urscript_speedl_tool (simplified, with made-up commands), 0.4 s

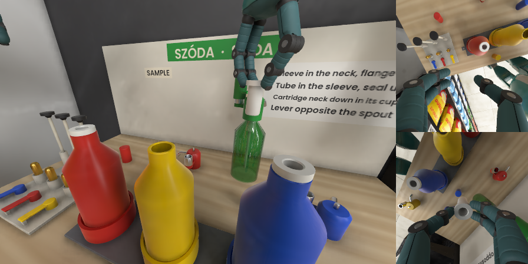R 99 5 250, -1 100 0, -31 -1 95, 27, tips 0 -21 145, 12 22 146, -12 22 146. L -283 -60 226, 0 100 -1, 77 0 -64, 43, tips 0 31 145, 12 -29 146, -12 -30 147. Base. Camera 301, 0 37 93, 100 0 0

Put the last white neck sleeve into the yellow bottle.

right: speedl(in_tool([0.219, -0.055, -0.020, 0.01, -0.01, 0.21]), a=5)
right: rq_move(231)
right: set_thumb([0.000, 0.000, 0.000])
right: set_index([0.000, 0.000, 0.000])
right: set_middle([0.000, 0.000, 0.000])
left: speedl(in_tool([0.000, 0.000, 0.000, 0.00, 0.00, 0.00]), a=5)
left: rq_move(167)
left: set_thumb([0.000, 0.000, 0.000])
left: set_index([0.000, 0.000, 0.000])
left: set_middle([0.000, 0.000, 0.000])
set_base([0.000, 0.000, 0.000])
